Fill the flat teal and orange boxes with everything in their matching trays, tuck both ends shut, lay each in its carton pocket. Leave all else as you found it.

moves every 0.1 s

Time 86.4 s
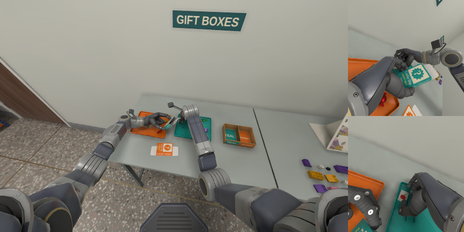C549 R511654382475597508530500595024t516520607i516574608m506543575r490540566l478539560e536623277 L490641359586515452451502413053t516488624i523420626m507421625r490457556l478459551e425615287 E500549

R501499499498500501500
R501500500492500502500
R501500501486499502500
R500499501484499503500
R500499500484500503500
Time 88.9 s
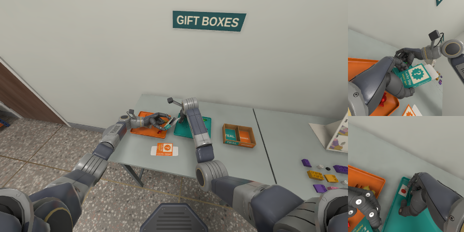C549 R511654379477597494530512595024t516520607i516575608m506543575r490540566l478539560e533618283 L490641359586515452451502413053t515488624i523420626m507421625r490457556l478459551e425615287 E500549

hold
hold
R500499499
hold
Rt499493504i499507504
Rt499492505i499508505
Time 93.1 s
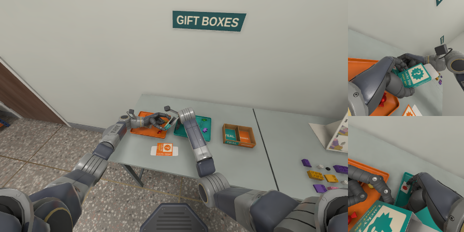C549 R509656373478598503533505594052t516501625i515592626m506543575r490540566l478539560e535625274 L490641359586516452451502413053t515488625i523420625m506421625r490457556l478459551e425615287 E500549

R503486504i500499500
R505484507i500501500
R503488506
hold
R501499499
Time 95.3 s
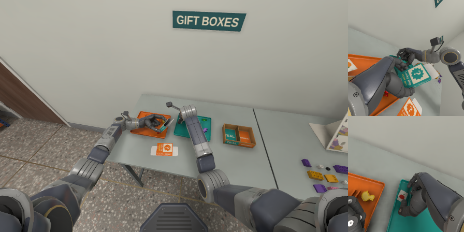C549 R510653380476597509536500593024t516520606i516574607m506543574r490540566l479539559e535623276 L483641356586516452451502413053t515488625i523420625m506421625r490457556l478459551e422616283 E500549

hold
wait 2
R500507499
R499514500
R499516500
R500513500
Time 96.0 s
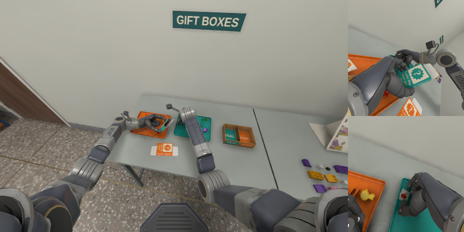C549 R510658381476597509536500593024t516520606i516574607m506543574r490540566l479539559e535623276 L483641356586516452451502413053t515488625i523420625m506421625r490457556l478459551e422616283 E500549

R501512499
R501511498
hold
hold
R501504499
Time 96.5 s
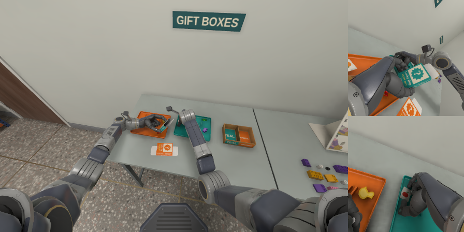C549 R510661381476596510536500593023t517520606i516574607m506543574r490540566l479539559e535624276 L483641356586516452451502413053t515488625i523420625m506421625r490457556l478459551e422616283 E500549

hold
Ri500501501
hold
R500505499t500499501
hold
Rt499499502
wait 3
R501506498t499500501
hold
hold
R501507498499500500500
Ri499502500
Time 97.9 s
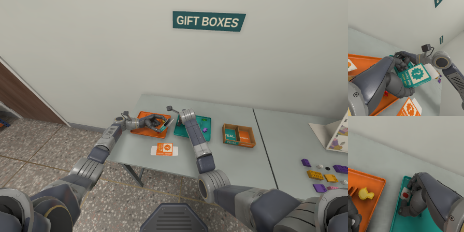C549 R510661382475596509536500593024t516520606i517574607m506543574r490540566l479539559e535623277 L483641356586516452451502413053t515488625i523420625m506421625r490457556l478459551e422616284 E500549

Ri499502501
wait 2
Rt501507501i501492501
Rt501511500i501489500
hold
Rt500501500i500500499
Rt500501499i501497498m500500498r500500498l500500499
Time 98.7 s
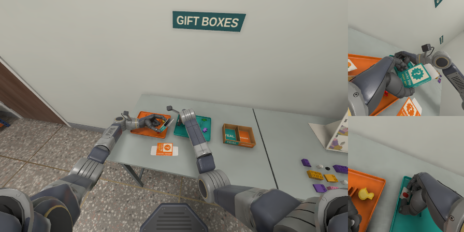C549 R510661382475596509536500593018t517523607i517569608m506543574r490540566l479539559e535623277 L483641356586516452451502413053t515488625i523420625m506421625r490457556l478459551e422616284 E500549

Rt500502499m500500497r500500497l500500497
Rt500503500i501496499m500500497
Rm500500497r500500497l501500497
Rm500500497r500500497
Ri500495499m500500497r500500497l500501498
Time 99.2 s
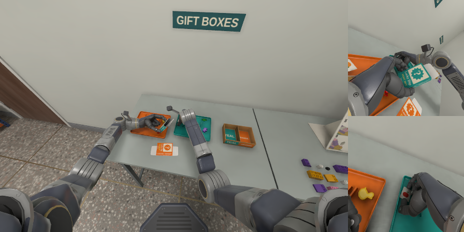C549 R510661382475596509536500593018t518523606i517569607m506543570r490540562l479539555e535623277 L483641356586516452451502413053t515488625i523420625m506421625r490457556l478459551e422616284 E500549

hold
Rm500500497r500501497l500501498
hold
hold
Rm500501498r499501499l500501499
R501504498
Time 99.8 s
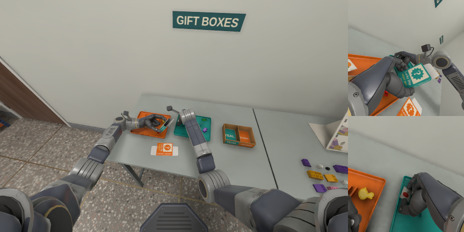C549 R510661382475596509536500593019t517523606i517569607m506544565r490541558l479541553e535623277 L483641356586516452451502413053t515488625i523420625m506421625r490457556l478459551e422616284 E500549

R501503498
R501501498
R500499497
R500497498 Lt501489499m501507498
R500493498
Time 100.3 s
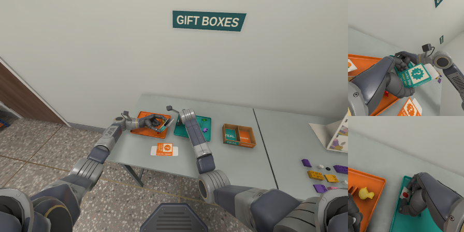C549 R510661381476597508536501593019t517523607i517568608m506544565r490541558l478541552e535623276 L483641356586516452451502413053t515488625i524420625m507421625r490457556l478459551e422616283 E500549

R501490499t499502499i500497499r500501500
R501490499t499501499i500498499m500500502r500500501l500499501
R501490499l500499502
R500492499m500500502r500500502
R500496499m500500502
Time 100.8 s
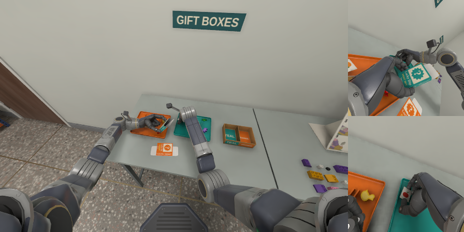C549 R510656381475597509536501593019t517523607i517569608m506544567r490542560l478540554e535623276 L483641356586516452451502413053t515488625i524420625m507421625r490457556l478459551e422616283 E500549

hold
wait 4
R501500500
hold
R501499499
hold
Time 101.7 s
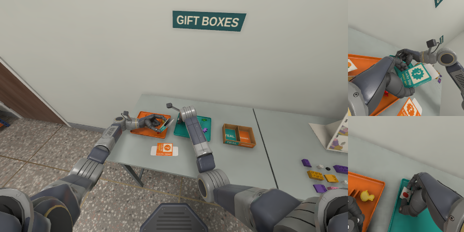C549 R510656381475597509536501593018t517523607i517569608m506544568r490542560l478540554e535623277 L483641356586516452451502413053t515488625i524420625m507421625r490457556l478459551e422616283 E500549

R501497499
R501484498499499497500
R501468498497499493500
R501455496496498488500
R501450493494497484500 L502499501500499500500
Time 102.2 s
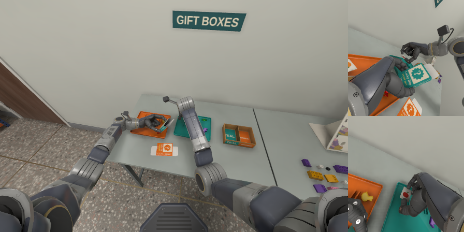C549 R511642379488599504534500594018t517523607i517569608m506544568r490542560l478540554e532620281 L483641356586516452451502413053t515488625i524420625m507421625r490457556l478459551e422616283 E500549

R502449491493497480500 L508496510501495503500
R503451490493497478500t500502499 L515493521503491506500e499498503
R503456489492497477500i501497499m500500499 L522494531504488507500e503495510
R503463489492497476500t500503499i501495499r500500499l501500499 L525497537503487508500
R501474490493497476500t500503499m500500498r500500498 L522502532503488508500
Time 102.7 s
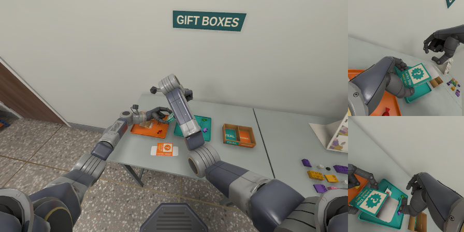C549 R514618374530595491528500596014t517525606i518565607m506544567r490542560l478540554e526607292 L493639371591527469468502405053t515488625i524420625m507421625r490457556l478459551e424614286 E500549

R499485491493497477500t500503500i500497500m500500498l500501499 L516504523503489506500
R498495493495498484500t501504501i500498501m500499508r500499507l500499506 L509503511
R498500497498499493500 L503501502500498501500
R500501499t500501501i500501501m500500507r500499506
Rt500501499i500498499m500501501r500500501l501500501 L501499498
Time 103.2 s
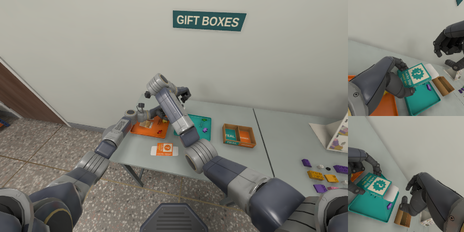C549 R514616372548587487526500597009t518529607i518563608m506543574r490540566l478539559e523603295 L496641376592532477475502403053t515488625i524420625m507421625r490457556l478459551e426614288 E500549

Rt500502500i500499500r500500501
R501499499t500501499i500497499r500500499
Rt500499500i500500501m500500498r500500498l500500498
Rt500497502i499503504
Rt501489511i498514513
Rt500476518i496529517m500500501
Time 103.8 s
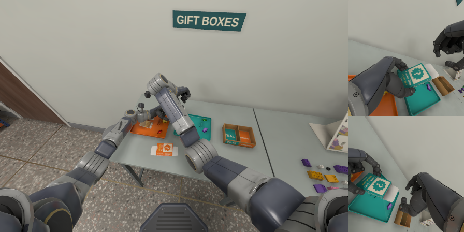C549 R513616372548587487526500597019t518524613i516571618m506544572r490540564l479539557e523603295 L496641376592532477475502403053t515488625i524420625m507421625r490457556l478459551e426614288 E500549

Rt497465514i498537511m500500502r500500501l500500501
Rt498472507i500525503m500500502r500500502l500500502
Rt499482500
Rt500493499i501505499
Rt499497499
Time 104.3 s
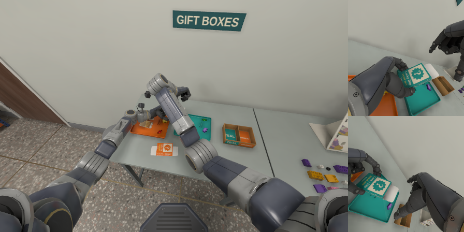C549 R513616372548587487526500597070t516489623i515604624m506544574r490540566l478539559e523603295 L496641376592532477475502403053t515488625i524420625m507421625r490457556l478459551e426614288 E500549

hold
Rt499499500
Rt500501500i500495501 Lt501488499m499507499
R509503500501496505500t500509501i500485501 L500497499501500503500t502477496i499509499m499512497r500501501l500500501
R520509502503491513500t500513501i500484501 L499494500502500507500t503464491i499516498m499518495
R535517505503487520500t500513501i500486500 L499494500502500506500t503460489i498518498m499521494
